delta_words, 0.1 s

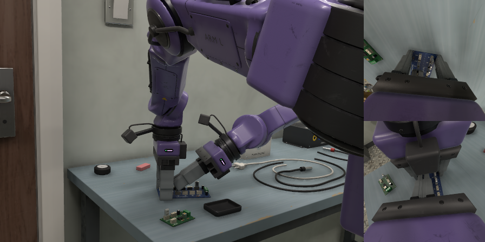R 6 291 803, -80 58 -14, -17 1 98, 3. L -27 313 809, 0 100 0, -17 0 99, 59. Camera 1125, 1 18 98, 100 -5 0

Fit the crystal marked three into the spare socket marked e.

R up 2 tipaway 0 close 3 L down 5 tipaway 0 close 10
